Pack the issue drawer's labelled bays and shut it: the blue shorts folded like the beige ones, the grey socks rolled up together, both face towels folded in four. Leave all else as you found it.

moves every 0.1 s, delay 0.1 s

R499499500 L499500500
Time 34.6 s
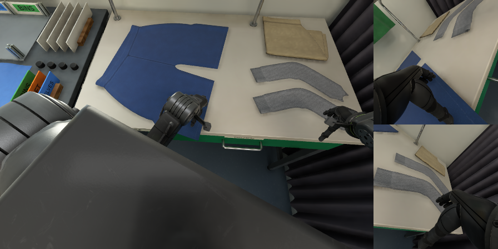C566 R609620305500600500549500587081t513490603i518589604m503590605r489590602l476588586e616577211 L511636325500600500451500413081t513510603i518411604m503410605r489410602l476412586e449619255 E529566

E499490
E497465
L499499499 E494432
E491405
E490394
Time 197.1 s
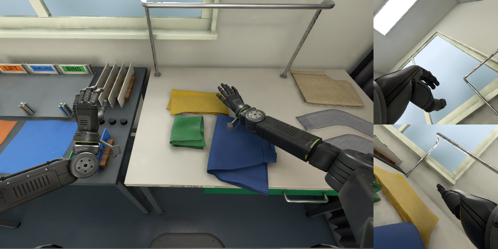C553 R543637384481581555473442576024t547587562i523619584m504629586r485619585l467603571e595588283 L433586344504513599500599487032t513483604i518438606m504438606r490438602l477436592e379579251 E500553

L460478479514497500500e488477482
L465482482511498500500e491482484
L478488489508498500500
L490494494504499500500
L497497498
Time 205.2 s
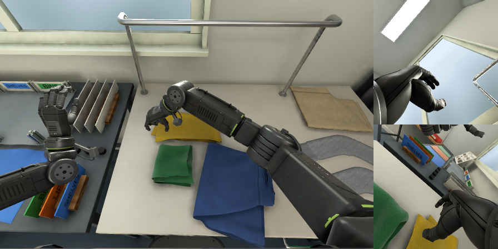C553 R472631345501600499400501505034t513508605i513573605m505536563r492534556l482532550e552588299 L419579337501497600500600503032t513483604i518438606m504438606r490438602l477436592e375570244 E500553

R499508499500498499500t500505500
R499508499500498499500t500506499i500492499m500500499r500500499l500500499
R499508499500498499500t500498500i500498500l500501500
R499508499500498499500t500499500i500499500
R500509500500498499500t501511498i501488498m500500499r500500499l500500499
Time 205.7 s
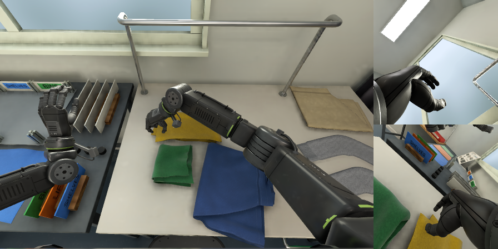C553 R471634345503600500400503502021t513516604i513562605m505536562r492534555l482533550e550588299 L419579337501497600500600503032t513483604i518438606m504438606r490438602l477436592e375570244 E500553

R500509500500498499500t500502500i500498500m500500501r500500501l501500500
R499509499501498499500t500507499i500494499m500501500r500501500
R499508499501498499500t499496501i499505501m500500501r500500501l500500501
R499508499500498499500
R499508499500498499500
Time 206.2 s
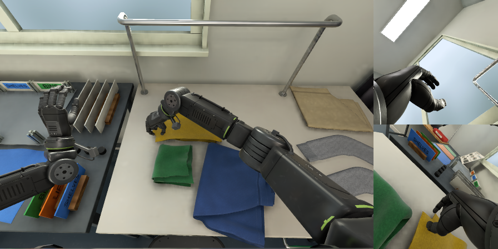C553 R471638345504600500400504499014t513520604i513558605m505537562r492534556l482533550e548589299 L419579337501497600500600503032t513483604i518438606m504438606r490438602l477436592e375570244 E500553

R499508499500498499500
R499508499
hold
R500502499500499500500
R501500499
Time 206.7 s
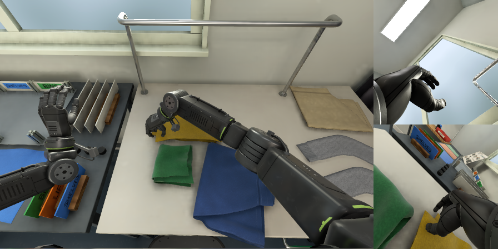C553 R470641345505600500400505497018t512518604i513560605m505536563r492534556l482533550e545589298 L419579337501497600500600503032t513483604i518438606m504438606r490438602l477436592e375570244 E500553

hold
hold
R501502499
R501505499
R501507499500500501500
R501508499
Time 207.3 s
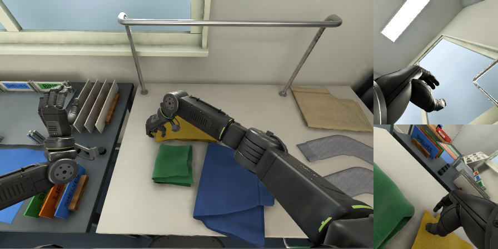C553 R470643345505600500400505497018t512518604i513560605m505536563r492534556l482533550e544589298 L419579337501497600500600503032t513483604i518438606m504438606r490438602l477436592e375570244 E500553

R501508499
R501508499500500501500e499500500
Re500498501
R501502499501500501500
hold
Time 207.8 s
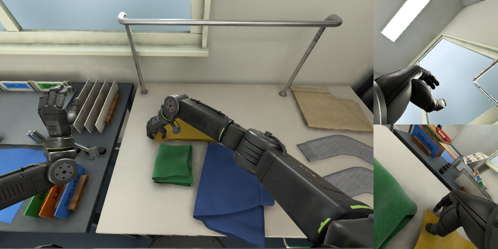C553 R470645345504600500400504497018t512518604i513560605m505536563r492534556l482533550e544589298 L419579337501497600500600503032t513483604i518438606m504438606r490438602l477436592e375570244 E500553

hold
hold
R503501499t501504500i500497500
R504501499500500500500t500506500i500495500
R505501499500500499500i500495500
R504501499500500498500t500505500i500495500
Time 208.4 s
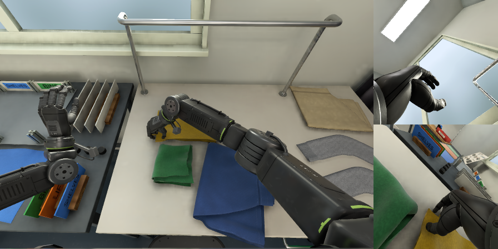C553 R470645345504600500400504497014t512520605i513557605m505536563r492534556l482533550e545589298 L419579337501497600500600503032t513483604i518438606m504438606r490438602l477436592e375570244 E500553

R504501499500500498500t500505500i500495500
R504501499500500498500t500505500i500495500
R505501499500500497500t500505500i500494500
R505501499500500496500t501506500i501494500
R505501499500500495500t501506500i501493500
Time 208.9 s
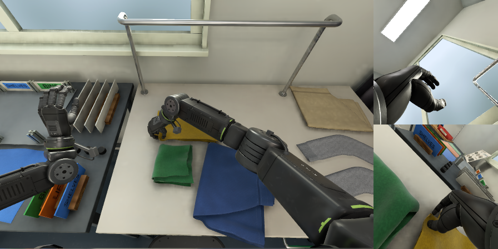C553 R472645345508600500400508497005t512526605i513550606m505536563r492534556l482533550e545589299 L419579337501497600500600503032t513483604i518438606m504438606r490438602l477436592e375570244 E500553

R504501499500500494500t501506500i501493500
R504501499500500494500t500506499i501492498
R504501500500500493500t500507499i501491497e495491503
R504501500t500504499i500496499
Rt502516494i503485494m500500498r500500499l501500499
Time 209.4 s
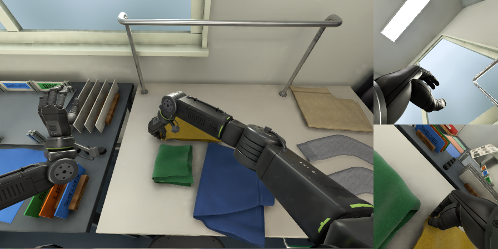C553 R473646346516599501401516497000t512529605i514544606m505536563r492534556l482533550e544587300 L420579337501497600500600503032t513483604i518438606m504438606r490438602l477436592e375570244 E500553

Rt503527488i505474487m500500497r500500497l501500498
Rt505534482i508467479
Rm500500497l501500498
Rm500500497r500500498l500500498
Rr500500498
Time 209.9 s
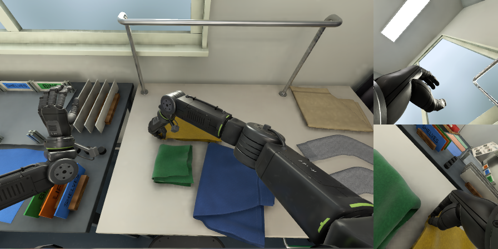C553 R473646346517598500402517497000t512530605i514543605m505536559r492534553l483533548e543586300 L420579337501497600500600503032t513483604i518438606m504438606r490438602l477436592e375570244 E500553

Ri507468479m500500497r500500498l500500498
Rr500500498
Rm500500497r500500498l500501498
R500497500r500500498
R499491502m500501498r500501498l500501498e499491504
R498486504e498484508
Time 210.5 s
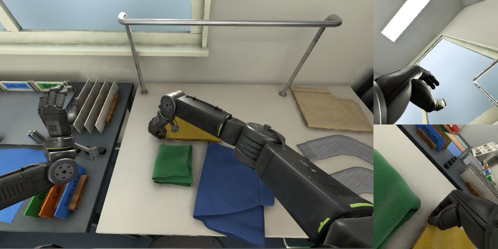C553 R473645346517598500402517497000t512531605i514543606m505536554r492533550l482534545e543585300 L419579337501497600500600503032t513483604i518438606m504438606r490438602l477436592e375570244 E500553

R497483506r500501499e496480510
R496482508500500499500l500501499e491478509 L501499499
R495482509500500497500r500501499e485477508
R494483511500500496500e478477506
R492485512500500495500
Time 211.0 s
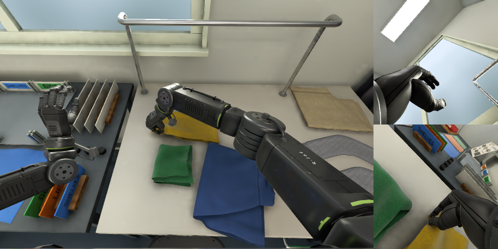C553 R472640349519598500402519497000t512530605i514543605m505537553r492535548l482535543e541578304 L419579337501497600500600503032t513483604i518438606m504438606r490438602l477436592e375570244 E500553

R493488510501500495500r499501499
R496492506
hold
hold
hold
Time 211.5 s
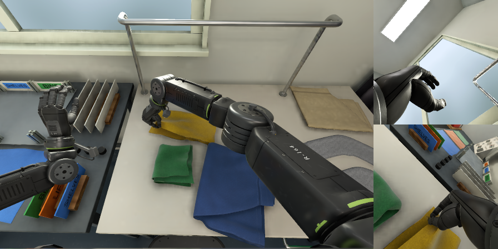C553 R470635353524597501403524497000t512530605i514542605m505537553r491536547l482535543e533572304 L420579337501497600501600503032t513483604i518438606m504438606r490438602l477436592e375570244 E500553

hold
hold
R503490502500503504500
R506481505500506507500
R509476508500509510500e529492509
R510476511500509511500
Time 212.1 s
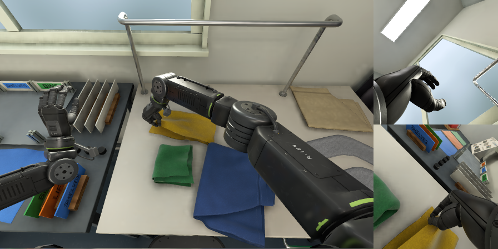C553 R470633353521598500402521499000t512530605i514542605m505537553r491536547l482535543e536572305 L420579337501497600501600503032t513483604i518438606m504438606r490438602l477436592e375570244 E500553

R510478513500509512500
R510481515501509512500
R510483519501509513500
R509487521502508512500
R505494516501506509500
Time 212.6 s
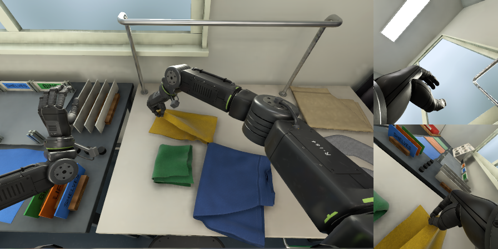C553 R473624360505600500401505513000t511530605i514542605m505537553r491536547l482535543e546570307 L419579337501497600500600503032t513483604i518438606m504438606r490438602l477436592e375570244 E500553

R499504510
R494515504e483503497
R492523501e478503496
R492525499e478505495
R494525496e481507494
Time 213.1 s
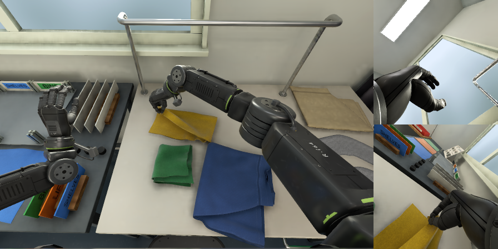C553 R472627364497600500402497518000t511530605i514542605m505537553r491536547l482535543e543572307 L419579337501497600500600503032t513483604i518438606m504438606r490438602l477436592e375570244 E500553

R493522491501499500500e487510494
R492521486501497499500e490509494
R492519483500497498500
R492519481500497497500
R493519481499499496500
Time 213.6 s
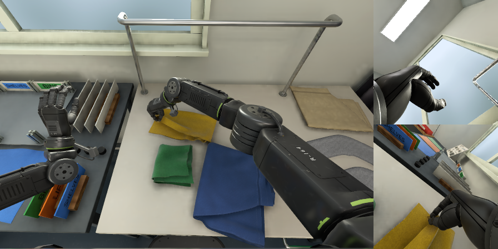C553 R468637361498600500401498516000t511530605i514542605m505537553r491536547l482535543e538575304 L419579337501497600500600503032t513483604i518438606m504438606r490438602l477436592e375570244 E500553

R495518483499499495500
R497512489
R499506493
hold
hold
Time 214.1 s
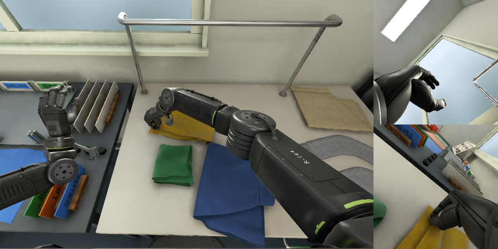C553 R466644356503600499401503514000t511530605i514542605m505537553r491536547l482535543e536577303 L419579337501497600500600503032t513483604i518438606m504438606r490438602l477436592e375570244 E500553

hold
hold
R501499496
R501500492
R501500489
R501500489
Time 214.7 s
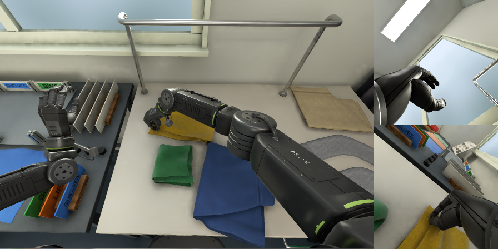C553 R466644355503600499401503514000t511530605i514542605m505537553r491536547l482535543e537578303 L420579337501497600500600503032t513483604i518438606m504438606r490438602l477436592e375570244 E500553

R501500491500500500500
hold
hold
hold
hold
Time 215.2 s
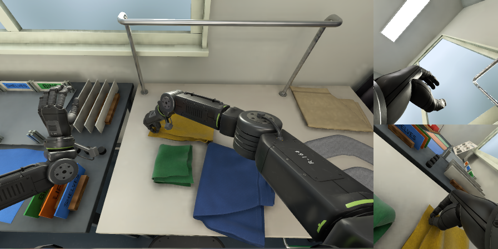C553 R466644352503600499401504514000t511530605i514542605m505537553r491536547l482535543e540578303 L419579337501497600500600503032t513483604i518438606m504438606r490438602l477436592e375570244 E500553

Rt505530485i505472483r500500501
R500499499t503513494i502490494m500499504r500499503l500500501
Rt502493499i499515501m500498507r500498507l500499504
Rt501485500i498520500m500500505r500499505l501498504
Rt501484500i497520499m500500505l500499503
Rt500490500i498511499m500500502r500500502
Rt500497500i499503500m500500502l500500501
